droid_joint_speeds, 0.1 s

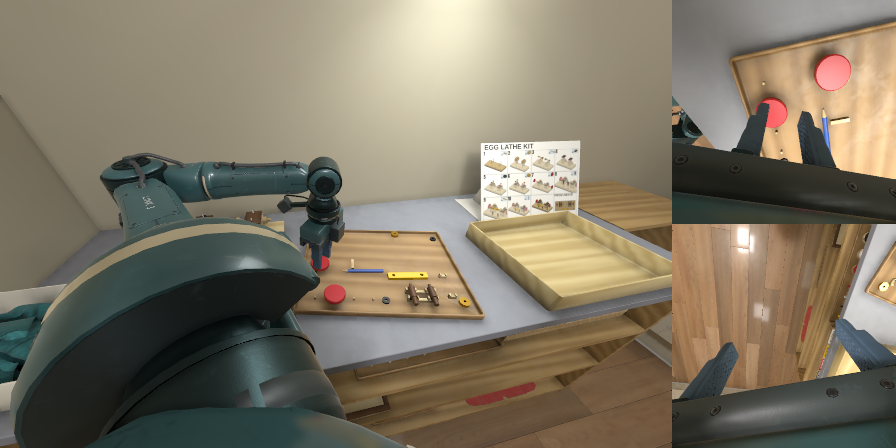R joints 126 22 -104 78 -57 97 -126, 479 -95 335, 0 0 -100, 0 100 0, 110. L joints 83 104 -82 131 90 -93 -32, 264 427 123, -3 6 -100, 86 52 0, 34. Torso joints 368. Base. Head 57 34. Camera 77 74 494, 45 69 -56, 84 -54 0

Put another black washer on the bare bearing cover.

[0.00, 0.00, 0.00, 0.00, 0.00, 0.00, 0.00, 0.00, -0.10, -0.95, 0.06, -0.25, -0.04, 0.07, 0.80, 0.70, 0.000, 0.000, 0.000, 0.00, 0.00, 0.00]
